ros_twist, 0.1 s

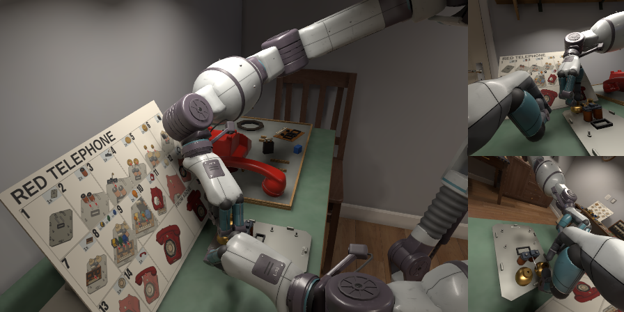R 746 -19 41, -1 5 -100, -14 99 6, 10, tips 24 36 134, 26 79 136, 9 54 88. L 773 83 55, 14 -71 -69, -70 42 -57, 0, tips 30 -53 101, 26 -59 153, 8 -54 93. Base. Camera 924 523 503, -31 -84 -44, -94 34 1

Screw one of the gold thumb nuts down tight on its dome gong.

right_twist: {linear: {x: 0.000, y: 0.001, z: 0.074}, angular: {x: 0.00, y: 0.00, z: 0.00}}
right_gripper: {position: 0.010}
right_thumb: {thumb_x: 0.000, thumb_y: 0.000, thumb_z: 0.000}
right_index: {index_x: 0.000, index_y: 0.000, index_z: 0.000}
right_middle: {middle_x: 0.000, middle_y: 0.006, middle_z: 0.015}
left_twist: {linear: {x: 0.000, y: 0.000, z: 0.000}, angular: {x: 0.00, y: 0.00, z: 0.00}}
left_gripper: {position: 0.000}
left_thumb: {thumb_x: 0.000, thumb_y: 0.000, thumb_z: 0.000}
left_index: {index_x: 0.000, index_y: 0.000, index_z: 0.000}
left_middle: {middle_x: 0.000, middle_y: 0.000, middle_z: 0.000}
cmd_vel: {linear: {x: 0.000, y: 0.000}, angular: {z: 0.00}}
